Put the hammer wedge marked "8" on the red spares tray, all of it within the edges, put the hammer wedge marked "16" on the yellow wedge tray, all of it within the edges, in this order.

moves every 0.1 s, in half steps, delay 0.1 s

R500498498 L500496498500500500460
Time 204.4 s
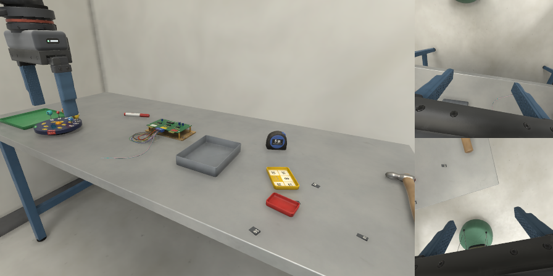C524 R595540293500600500584500445110e615503169 L433535353500600500416500555110e310498330

L506498499500506500460
L513500504500516500460
L529502511498526502460
R499498496 L546504520498534502462
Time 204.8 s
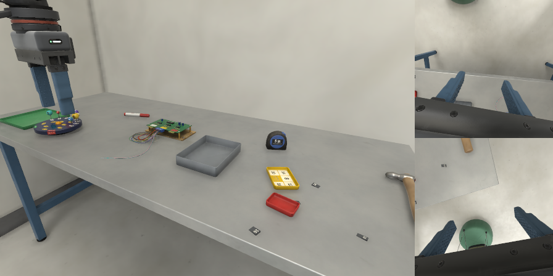C524 R594540293500600500584500445110e615503169 L435535354500600500421500561066e311498331

R501498496 L560508527498536502500
L569510532498538502500e581494540
L573512531498538502500e587492539
L575514533498538502500e593494538
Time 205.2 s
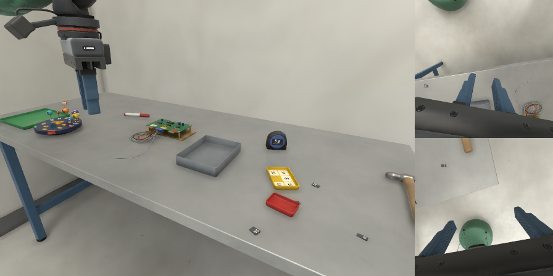C524 R595540293500600500584500446110e615503169 L451538362497600498444500583032e329496340

L575516533500540502500e592502536
R498496498 L573516533500538502500e591504532
L571518533500538502500e595504529
L574520535500538502500e597506527
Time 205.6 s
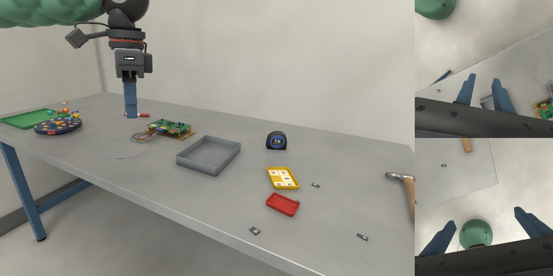C524 R595540293500600500584500445110e615503169 L468543369494600498471500596032e347495346

L571520533500538502500e594510523
L571520533501538504500e597512520
L571522533501538504500e597512516
L571524531500538502500e594514513
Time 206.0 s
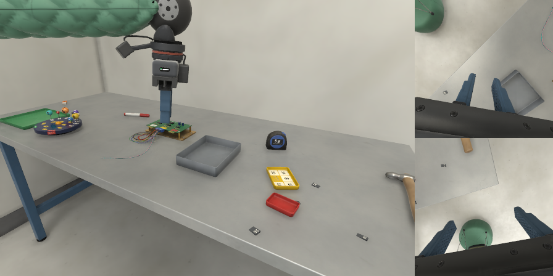C524 R595540293500600500584500445110e615503169 L485548377491600499500501600032e365496349

L569526534502538502500e596516510
R498496498 L567524534503538504500
L569526534503538504500
L567530534502538502500
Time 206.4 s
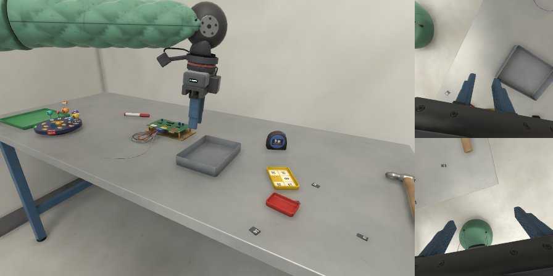C524 R595540293500600500584500445110e615503168 L501554384488599503529501596032e383498350

L567530534502538502500
L565530533502538502500e597518494
L567532532502538502500
L565532533504538501500
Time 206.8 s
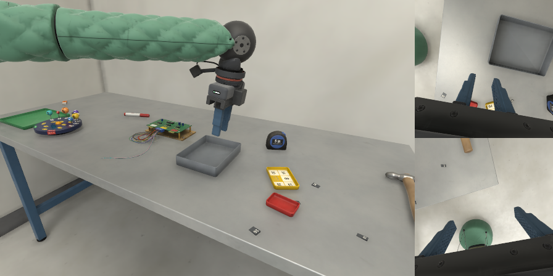C524 R595540293500600500584500445110e615503168 L516562392488599507555501584032e401502349

L567534532504538501500
L565536533504538501500
L563538533504538501500
L561538531504538501500e597536474
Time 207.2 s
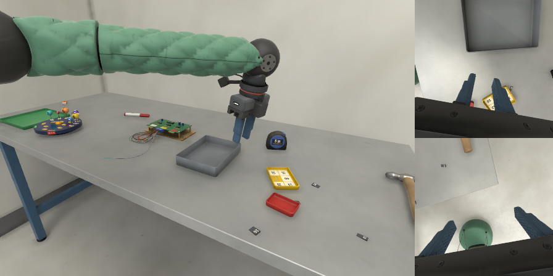C524 R595540293500600500584500446110e615503168 L530569398489599511574501567032e414506347

L561542531504538501500e602536469
L561544531506538501500
L556546528504538499500
L556550528502538500500
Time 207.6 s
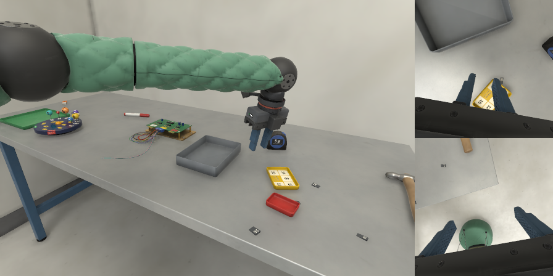C524 R595540293500600500584500445110e615502168 L546581405492598517592501539032e435514340

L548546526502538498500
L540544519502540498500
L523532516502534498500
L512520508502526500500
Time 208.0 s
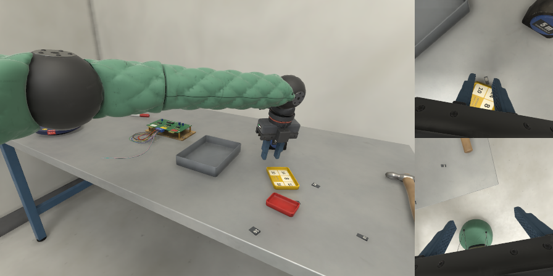C524 R595540293500600500584500446110e615502169 L556591410497598518599501512032e448522334

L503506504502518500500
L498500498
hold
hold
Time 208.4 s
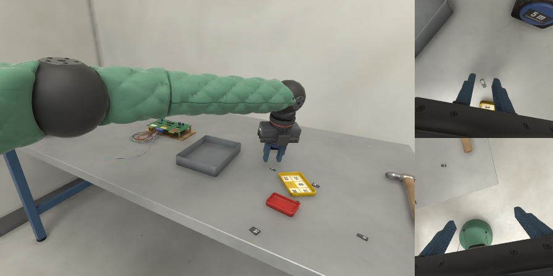C524 R595540293500600500584500445110e615502168 L557592411499598519600501504032e449523333

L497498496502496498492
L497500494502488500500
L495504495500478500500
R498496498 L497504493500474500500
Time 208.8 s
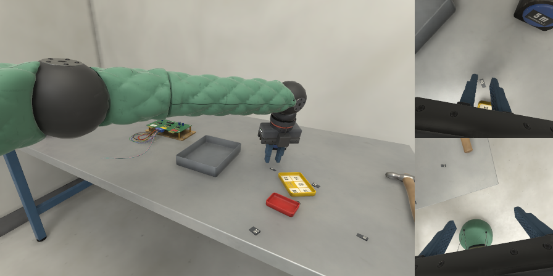C524 R595540293500600500584500445110e615502168 L557593410498598519599500510024e449523333

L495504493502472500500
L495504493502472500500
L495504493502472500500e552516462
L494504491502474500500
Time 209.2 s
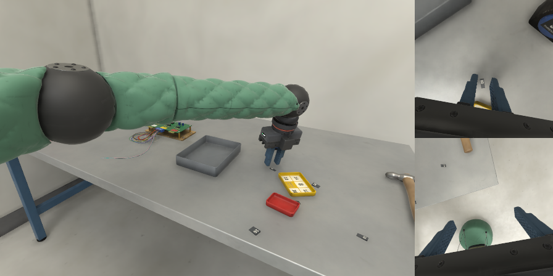C524 R595540293500600500584500446110e615502168 L557595409494598519595500531024e452525331

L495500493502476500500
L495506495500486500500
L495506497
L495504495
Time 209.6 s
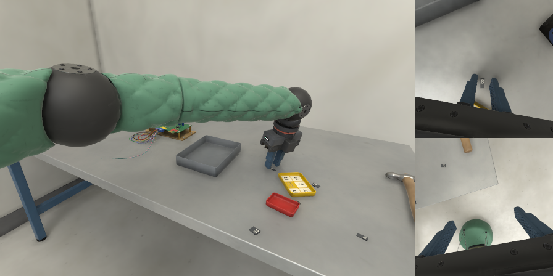C524 R595540292500600500584500445110e615502168 L557597409491598519590500544024e455525329

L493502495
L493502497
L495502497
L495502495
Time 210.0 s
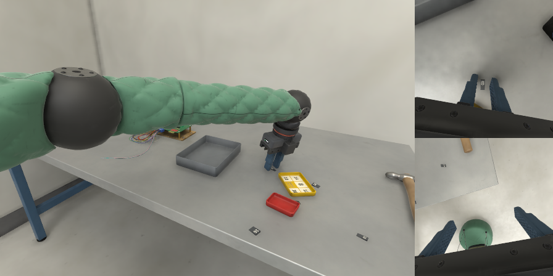C524 R595540292500600500584500445110e615502168 L557598409491598519590500544024e455526329

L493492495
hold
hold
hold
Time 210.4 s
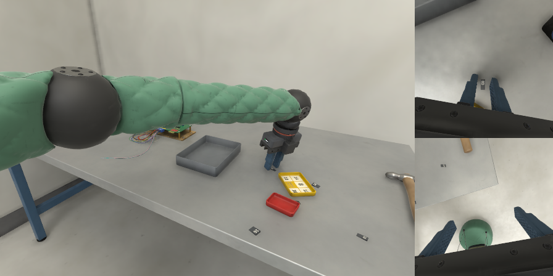C524 R595540292500600500584500445110e615502168 L556598409491598519590500544024e454526329

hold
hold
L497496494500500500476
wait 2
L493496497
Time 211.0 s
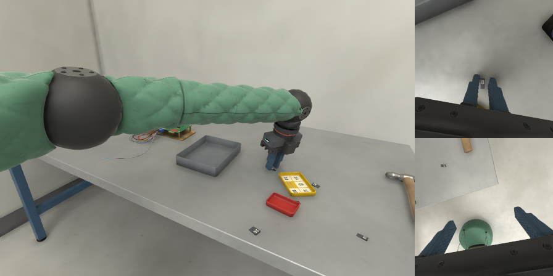C524 R595540292500600500584500445110e615502168 L557598409491598519590500544000e455526329

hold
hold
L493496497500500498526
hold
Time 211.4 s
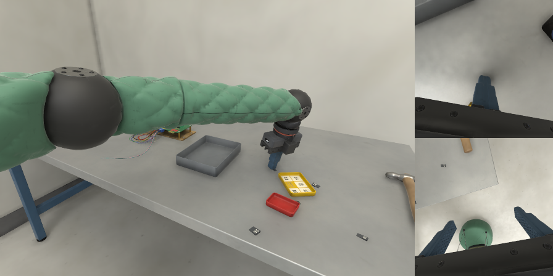C524 R595540292500600500584500445110e615502168 L557598409491598518590500544000e455526329

hold
hold
L495496495
hold
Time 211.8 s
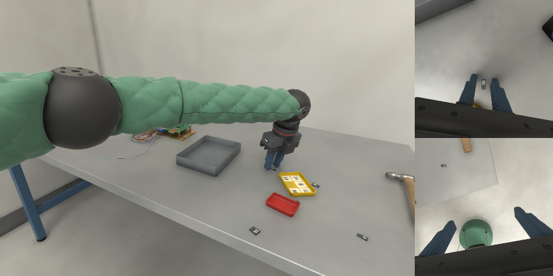C524 R595540292500600500584500445110e615502168 L557598409491598518590500544026e454526329

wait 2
L494496499502500500494
L494498501
L494500501500500500500
L495500497
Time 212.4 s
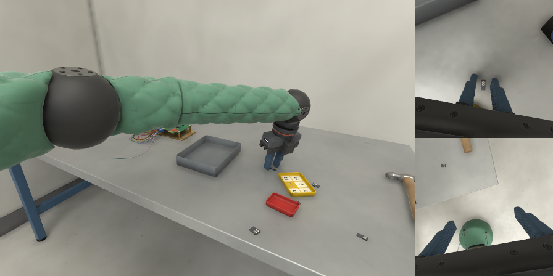C524 R595540292500600500584500445110e615502168 L556598410491598519590499544020e455526329

hold
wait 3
L493498495500500500480
hold
hold
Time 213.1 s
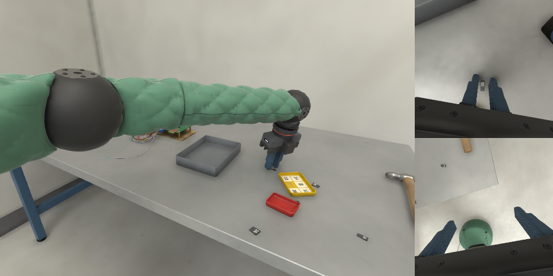C524 R595540292500600500584500445110e615502168 L556598410491598519590500544012e456526329

hold
hold
hold
L495490497
L495478493
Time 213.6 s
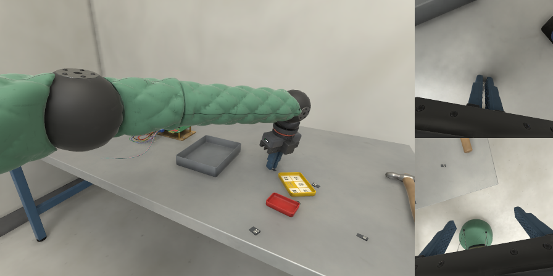C524 R595540292500600500584500445110e615502168 L557598410491598519590500544007e456526328

L493458483500494500500
L491444473500490500500
L493446450500486498500
L489456433500484498500e480482514
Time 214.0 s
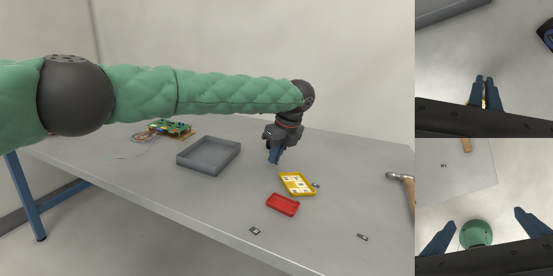C524 R595540293500600500584500446110e615502168 L556590406490598519588500548007e452522331

L488468423500484500500e482486512
L488480415498482500500e489494508
L490494414498482500500e491504504
R498498498 L488504415498482500500e494512503
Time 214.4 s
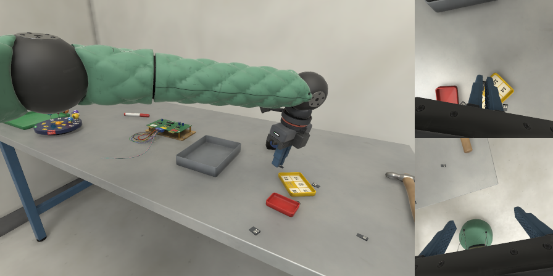C524 R595540292500600500584500445110e615502168 L553584386488598518580499561007e438514339

L488516417498482500500e496518501
L489522419498482500500e504520499
L491530430498482500500e509528496
L492530447498482500500e515526495
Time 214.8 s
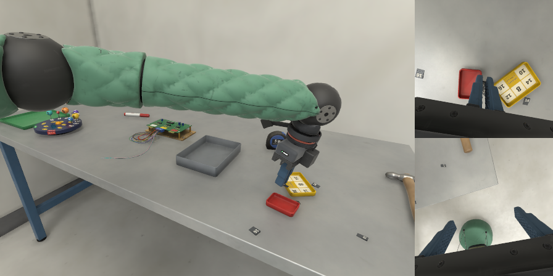C524 R595540292500600500584500446110e615502168 L551589369486598516571499571007e434516341

R496498501 L494524467498486500500e519522492
R496496501 L497514482500490500500e519520492
L497506493500494500500e517522491
hold
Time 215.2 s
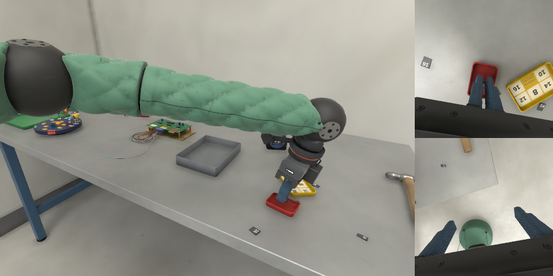C524 R595540292500600500584500445110e615503169 L551594364484598514565500576007e434518341

hold
hold
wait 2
L496494499
hold
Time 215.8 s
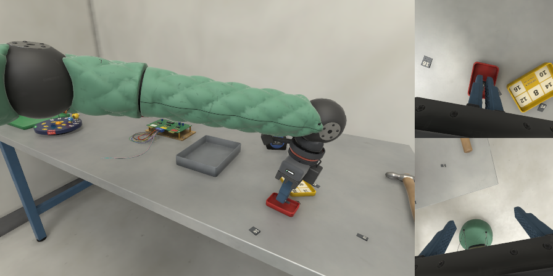C524 R595540292500600500584500445110e615502168 L551593364484598514565500576007e434518341

L496494499
hold
hold
hold
L500502498
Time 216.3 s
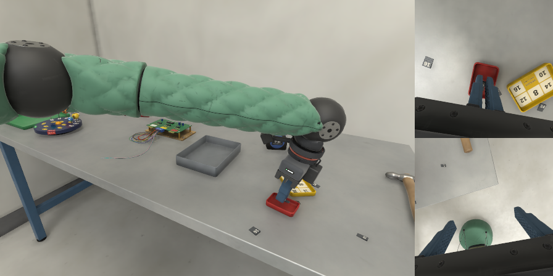C524 R595540292500600500584500445110e615502168 L550593364484598514564500576007e434518341

L500506498
L500510498
L500510498
L500508498
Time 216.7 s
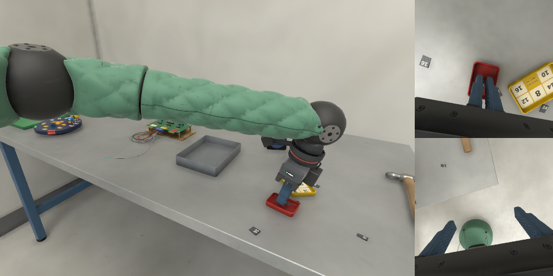C524 R595540292500600500584500445110e615502168 L551595364484598514565500576007e434519340

L500506500
L498504500
L498500498500500500510
L498498498500500498508
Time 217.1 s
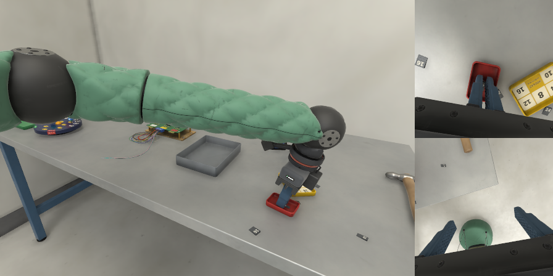C524 R595540292500600500584500445110e615502168 L551597364484598514564500576007e435520340

hold
hold
hold
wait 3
L498486498
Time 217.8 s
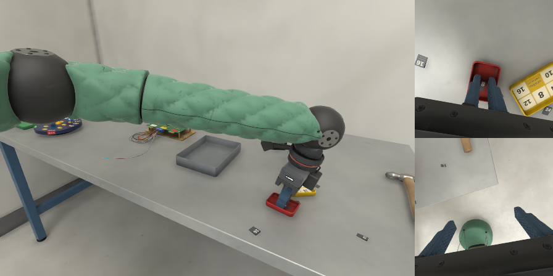C524 R595540292500600500584500445110e615502168 L551597364485598513565499576015e435521340

L495476497500500500517
L486462488498502498500
L473454475495506495500e478488510
Re498504513 L458460459493508493500e456488516
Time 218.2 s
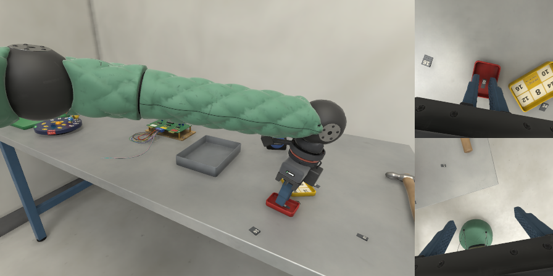C524 R595540292500600500584500446110e615502169 L550591362486598512565500576032e430517342

L445474447492510491500e443502521
Re499510514 L440492440490512492500e437514520
L442508442490512492500e442522517
L452522448488510492500e452530513
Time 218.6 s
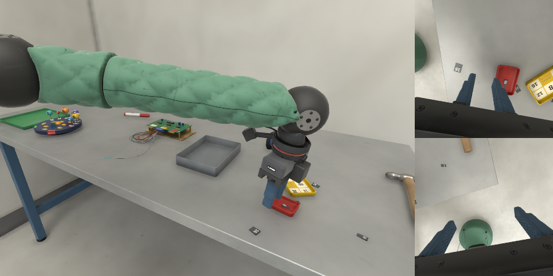C524 R595540292500600500584500445110e615502168 L540587353492599509571499571032e417515347

Re499506514 L462524462488510492500e463534509
L475522474491510494500
R498496498 L485516486493508495500
hold
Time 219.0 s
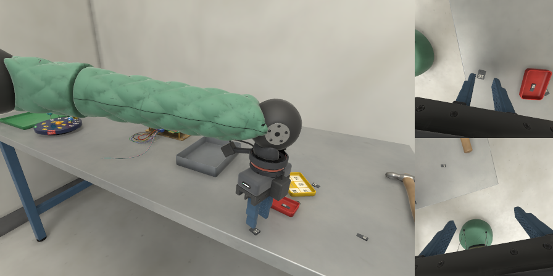C524 R595540293500600500584500445110e615503168 L531593344499600501577500564032e405521349

L496500499498500498500
L498496498
hold
R496496499 L498498498
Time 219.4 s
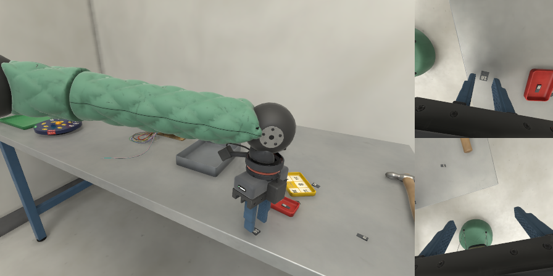C524 R595540292500600500584500446110e615503168 L531594344500600500577500564032e405522350

L498504498
L500508498
L500512498502500500500
L500514498
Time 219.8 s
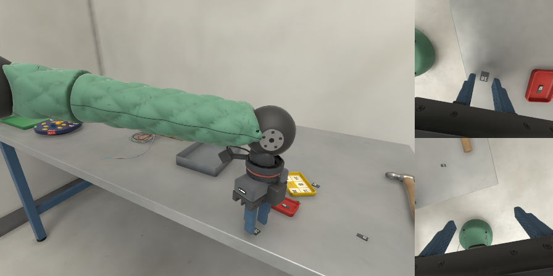C524 R595540292500600500584500445110e615503168 L531595343500600500577500564032e405523349

L500512498
L498508500
L498504500
L498504500
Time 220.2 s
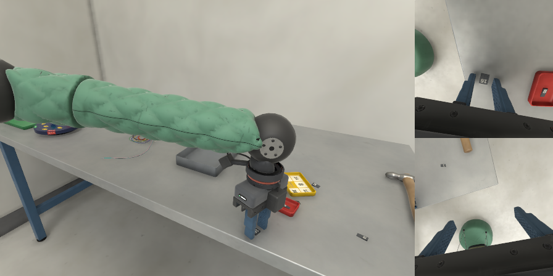C524 R595540292500600500584500445110e615503168 L531599343500600500577500564032e406524349

hold
L498500498500500498468
hold
L498500498500500500500
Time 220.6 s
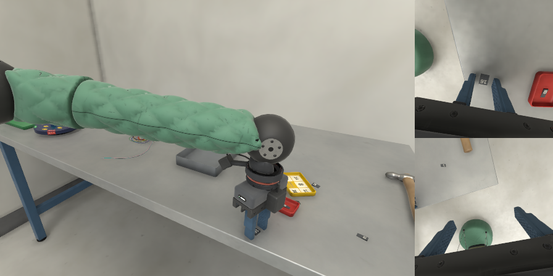C524 R595540292500600500584500445110e615503168 L531599343500600500577500564017e405525349

hold
hold
hold
L498492500
L498480502
